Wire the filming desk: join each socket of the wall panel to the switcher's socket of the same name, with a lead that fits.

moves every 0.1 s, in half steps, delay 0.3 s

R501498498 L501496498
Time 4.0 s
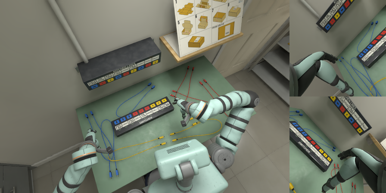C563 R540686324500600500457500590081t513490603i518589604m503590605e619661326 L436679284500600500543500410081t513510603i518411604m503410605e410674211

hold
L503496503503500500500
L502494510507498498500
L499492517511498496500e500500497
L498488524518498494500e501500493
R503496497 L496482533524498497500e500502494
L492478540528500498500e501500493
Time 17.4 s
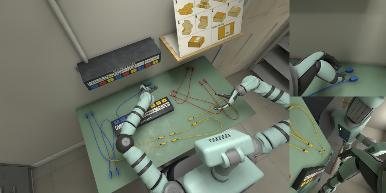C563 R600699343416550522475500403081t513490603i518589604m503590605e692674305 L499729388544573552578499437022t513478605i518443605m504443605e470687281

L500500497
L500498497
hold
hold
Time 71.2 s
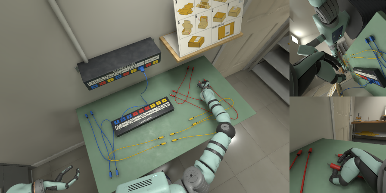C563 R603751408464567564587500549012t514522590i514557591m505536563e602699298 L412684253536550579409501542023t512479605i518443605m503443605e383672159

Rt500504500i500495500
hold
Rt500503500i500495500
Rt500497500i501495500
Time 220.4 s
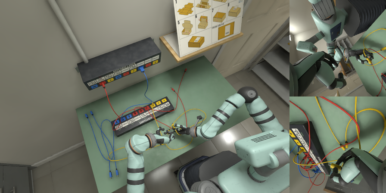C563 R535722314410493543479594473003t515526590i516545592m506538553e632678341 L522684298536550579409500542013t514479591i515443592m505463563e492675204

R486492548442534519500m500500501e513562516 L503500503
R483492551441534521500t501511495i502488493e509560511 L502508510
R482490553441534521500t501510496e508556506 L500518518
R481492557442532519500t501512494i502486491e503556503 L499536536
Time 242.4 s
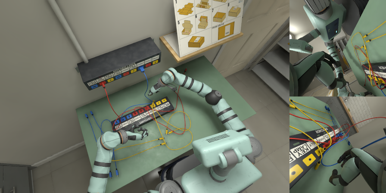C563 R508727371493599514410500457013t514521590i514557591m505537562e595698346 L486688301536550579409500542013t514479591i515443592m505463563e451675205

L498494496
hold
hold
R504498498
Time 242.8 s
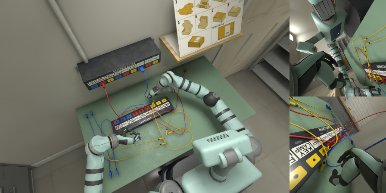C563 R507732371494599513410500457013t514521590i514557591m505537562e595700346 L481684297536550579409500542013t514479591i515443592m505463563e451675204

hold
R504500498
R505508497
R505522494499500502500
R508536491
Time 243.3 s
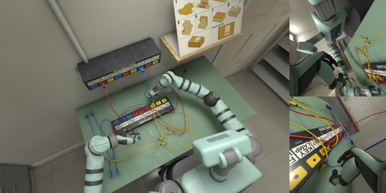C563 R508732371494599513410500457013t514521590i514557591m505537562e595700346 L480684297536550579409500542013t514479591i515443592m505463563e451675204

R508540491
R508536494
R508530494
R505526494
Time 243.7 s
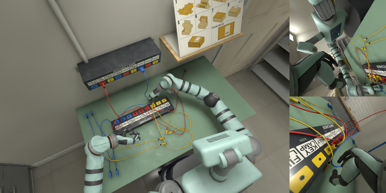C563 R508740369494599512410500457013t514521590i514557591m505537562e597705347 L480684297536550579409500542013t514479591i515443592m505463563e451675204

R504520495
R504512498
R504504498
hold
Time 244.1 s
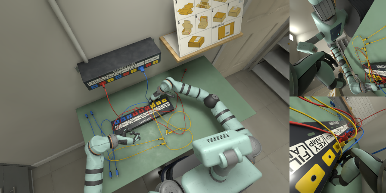C563 R509746369494599512410500457013t514521590i514557591m505537562e598709347 L480684297536550579409500542013t514479591i515443592m505463563e451675204

hold
hold
hold
R500498500
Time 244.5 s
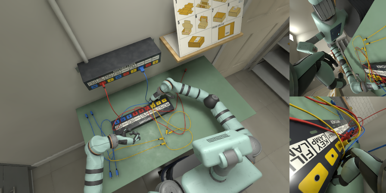C563 R509747369494599512410500457013t514521590i514557591m505537562e599709347 L480684297536550579409500542013t514479591i515443592m505463563e451675204

R499498502
hold
hold
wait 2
Rt501505500i501495500
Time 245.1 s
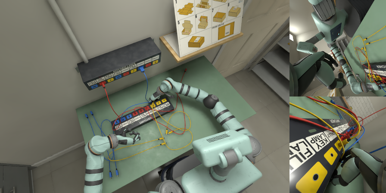C563 R509747369494599512410500457013t514521590i514557591m505537562e598709347 L480684297536550579409500542013t514479591i515443592m505463563e451675204

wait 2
Ri500495500
Ri500495500
Rt500501500i500495500
Rt500498500i500499500
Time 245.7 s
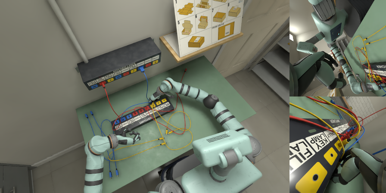C563 R508747369494599512410500457006t515526590i515552591m505537562e598709347 L480684297536550579409500542013t514479591i515443592m505463563e451675204

Rt500505498i501494497m500500499
Rt501512494i502488493m500500497
Rt502518491i504484489
Ri503484490m500500497
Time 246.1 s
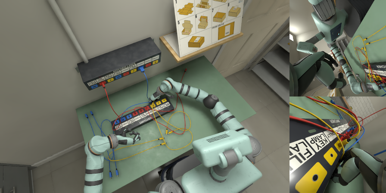C563 R508747369494599512410500457005t515525590i515549592m506537562e598709347 L480684297536550579409500542013t514479591i515443592m505463563e451675204

Rt503518491i504483489m500500497
Rt503518490
Rt503519490m500500497
Rt503519489i504482488
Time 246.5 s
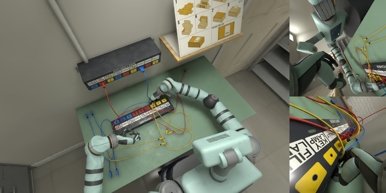C563 R508747369494599512410500457002t514528590i516548591m506537559e598709347 L480684297536550579409500542013t514479591i515443592m505463563e451675204

hold
Rt503520489i504481487m500500498
hold
hold
R504492498t503520488m500501498
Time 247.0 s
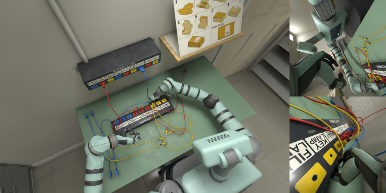C563 R508747369494599512410500457001t514528590i515547592m506537556e598709347 L480684297536550579409500542013t514479591i515443592m505463563e451675204

R503480500
R502462501
R503448500t504521487i504481486 L504496498
R507444498
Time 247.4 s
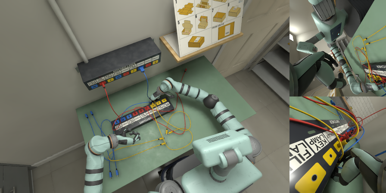C563 R508745369494599512410500457001t514528591i516546592m506537553e598708347 L480684297536550579409500542013t514479591i515443592m505463563e451675204

R508444496
R512444495
R515448492
R514460493
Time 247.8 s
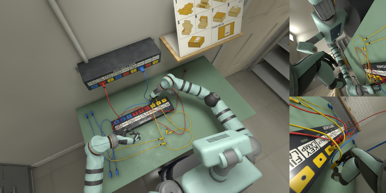C563 R509734369494599513410500457001t513529591i516546592m506538553e598702347 L481684297536550579409500542013t514479591i515443592m505463563e451675204

R509474495
R505486497
R504494498
hold
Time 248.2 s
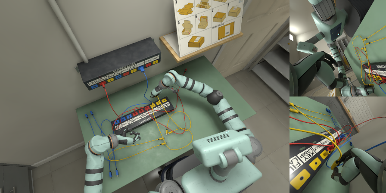C563 R511726368494599512410500457001t513529591i516546593m506538553e600697348 L481684297536550579409500542013t514479591i515443592m505463563e451675204

hold
R504490498
R504480498
R503464497500502500500
R507452495 L501496498
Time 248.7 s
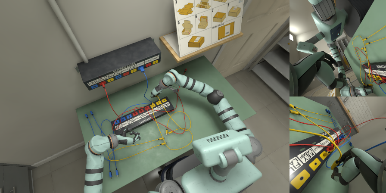C563 R511725368494599512410500457001t513529591i516546593m506538553e600697348 L480684297536550579409500542013t514479591i515443592m505463563e451675204

R516446487502502501500
R528446479505504504500
R544456472509508505500
R561468465510512506500
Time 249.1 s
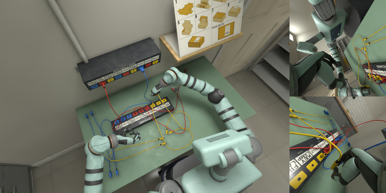C563 R513716367494599513409500458001t513529591i516546593m506538553e601692348 L480684297536550579409500542013t514479591i515443592m505463563e451675204

R578476463510514506500e585512514
R591482467513514506500
R601492476515514507500
R612500485516514506500
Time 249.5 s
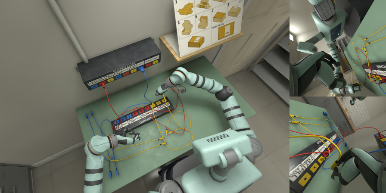C563 R523709362491597521406499465001t513529591i516546593m506538553e618691352 L480684297536550579409500542013t514479591i515443592m505463563e451675204

R618512500517514504500
R616524514517512504500
R611534530517510504500
R600544545517508501500
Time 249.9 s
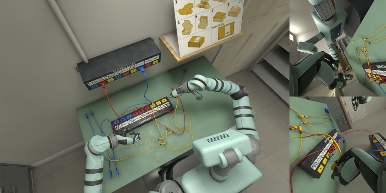C563 R545708358489593534403497475001t513529591i516546593m506538553e644693350 L480684297536550579409500542013t514479591i515443592m505463563e451675204

R586554559517506499500
R571560568517504499500
R553568571514502499500e537516474
R535572564511500499500
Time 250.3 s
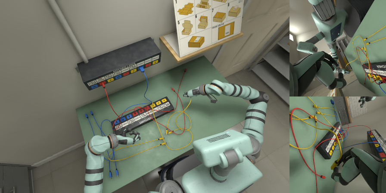C563 R568716367489587548402497482001t513529591i516546593m506538553e667696339 L481684297536550579409500542013t514479591i515443592m505463563e451675204

R521570546508500499500
R510564529506500500500
R503544513
R502526501
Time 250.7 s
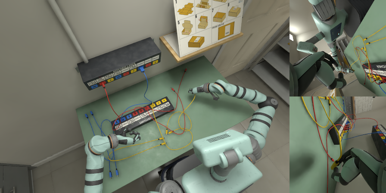C563 R578732382489582556402499482001t513529591i516546593m506538553e673701335 L480684297536550579409500542013t514479591i515443592m505463563e451675204

R503510497
R500500497
hold
hold
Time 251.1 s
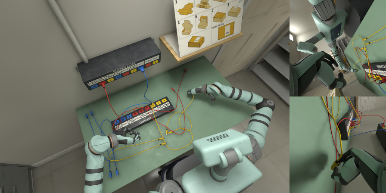C563 R579741385489581557402500482001t513529591i516546593m506538553e673705335 L480684297536550579409500542013t514479591i515443592m505463563e451675204

hold
hold
hold
R500496497 L501498498
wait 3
R500504500
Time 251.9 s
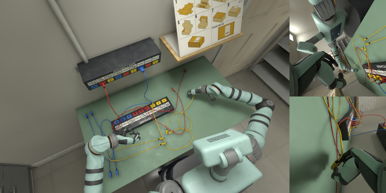C563 R579741385489581557402500483001t513529591i516546593m506538553e673705335 L480684297536550579409500542013t514479591i515443592m505463563e451675204

R500512500
R502514501502498501500
R502514501
hold
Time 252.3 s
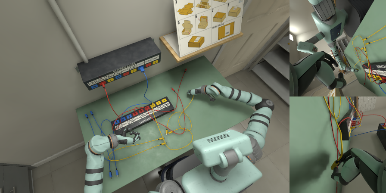C563 R579743385489581557402500482001t513529591i516546593m506538553e672706336 L480684297536550579409500542013t514479591i515443592m505463563e451675204

R503500497501500498500
hold
R500496497
hold
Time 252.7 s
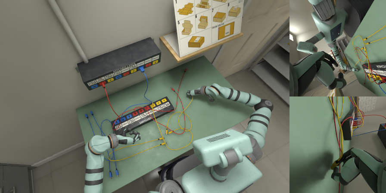C563 R579745385489581558402500482001t513529591i516546593m506538553e672707335 L480684297536550579409500542013t514479591i515443592m505463563e451675204

hold
Rt503516490i503485489
Rt501506497i501494497
Rt500499500i500501500
Rt500498500
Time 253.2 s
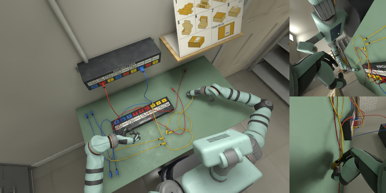C563 R579745385489581558402500482001t513529591i516546593m506538553e672707335 L480684297536550579409500542013t514479591i515443592m505463563e451675204

Rt500498500i500503500
Rt500494500i499508500m500499503
Rt500490500i498512499m500499506
Rt500488500i498513499m500498506
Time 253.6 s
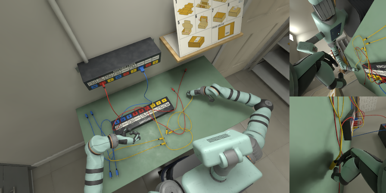C563 R579745385489581558402500482002t514528591i516547592m506538553e672707335 L480684297536550579409500542013t514479591i515443592m505463563e451675204

Rt500492500m500500505
Rt500497499m500500504
hold
hold
